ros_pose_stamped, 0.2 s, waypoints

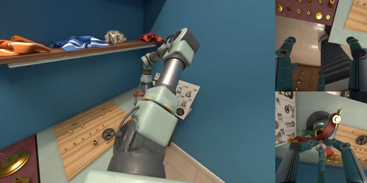R 32 -725 236, 0 0 -100, 85 53 0, 24, tips 0 -20 146, 17 10 146, -17 12 146. L 451 -29 325, 0 0 -100, 0 -100 0, 142, tips 0 82 147, 71 -41 147, -71 -41 147. Base. Head -84 32. Camera 32 -92 634, 9 -84 -53, -99 -10 0
right_pose: {position: {x: 0.0325, y: -0.7247, z: 0.2360}, orientation: {x: -0.485, y: -0.875, z: -0.002, w: 0.001}}
right_gripper: {position: 0.0237}
right_thumb: {thumb_x: 0.0000, thumb_y: -0.0198, thumb_z: 0.1459}
right_index: {index_x: 0.0168, index_y: 0.0097, index_z: 0.1456}
right_middle: {middle_x: -0.0166, middle_y: 0.0116, middle_z: 0.1456}
left_pose: {position: {x: 0.4509, y: -0.0286, z: 0.3253}, orientation: {x: -1.000, y: -0.001, z: 0.001, w: 0.001}}
left_gripper: {position: 0.1421}
left_thumb: {thumb_x: 0.0000, thumb_y: 0.0820, thumb_z: 0.1466}
left_index: {index_x: 0.0711, index_y: -0.0410, index_z: 0.1465}
left_middle: {middle_x: -0.0711, middle_y: -0.0410, middle_z: 0.1465}
base: {forward: 0.0000, left: 0.0000, turn_left: 0.000}
head: {pan: -1.466, tilt: 0.560}

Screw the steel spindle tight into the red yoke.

right_pose: {position: {x: 0.0331, y: -0.7260, z: 0.2365}, orientation: {x: -0.727, y: -0.687, z: -0.002, w: 0.001}}
right_gripper: {position: 0.0087}
right_thumb: {thumb_x: 0.0000, thumb_y: -0.0047, thumb_z: 0.1389}
right_index: {index_x: -0.0018, index_y: -0.0008, index_z: 0.1350}
right_middle: {middle_x: 0.0003, middle_y: -0.0022, middle_z: 0.1346}
left_pose: {position: {x: 0.4513, y: -0.0289, z: 0.3252}, orientation: {x: -1.000, y: -0.001, z: 0.001, w: 0.001}}
base: {forward: 0.0001, left: -0.0001, turn_left: 0.000}
